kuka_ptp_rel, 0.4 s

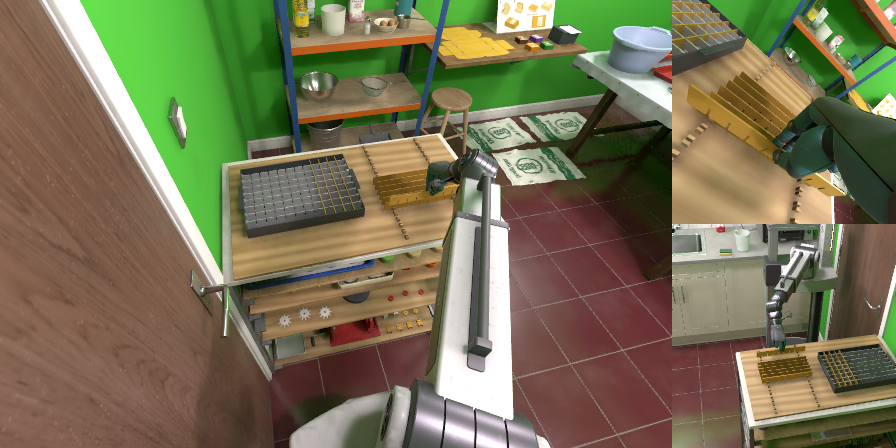R joints 28 87 99 26 -54 -41, 682 -252 977, 7 0 -100, 100 6 7, 0, tips 15 41 122, 24 54 121, 5 54 123, -8 29 66, -17 31 58. Torso joints 698. Base. Head -10 50. Camera 29 157 1673, 63 -11 -77, -17 -99 0

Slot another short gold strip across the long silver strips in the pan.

PTP_REL {A1 -0.47, A2 1.08, A3 -2.2, A4 -0.93, A5 -0.54, A6 1.65}
SET_ring({ring_x -0.7, ring_y 0.5, ring_z -2.5})
SET_little({little_x -0.7, little_y -0.1, little_z -1.3})
